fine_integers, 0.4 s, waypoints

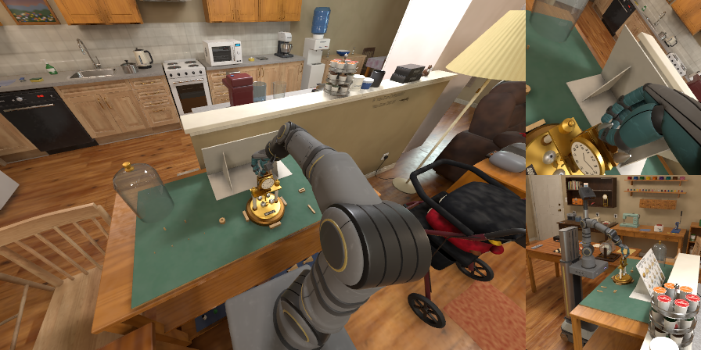R 457 -36 235, 1 2 -100, 92 39 1, 5, tips 13 31 104, 20 49 105, 6 47 105. Base. Camera 16 128 660, 68 -27 -68, -37 -93 0
45730,-3602,23513,-17381,-26114,-257,476,1266,3067,10413,2005,4901,10513,551,4705,10547,0,0,0

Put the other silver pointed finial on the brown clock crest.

45721,-3588,23453,-17376,-26112,-252,631,1268,2936,10416,2012,5020,10529,471,4816,10560,2,23,0
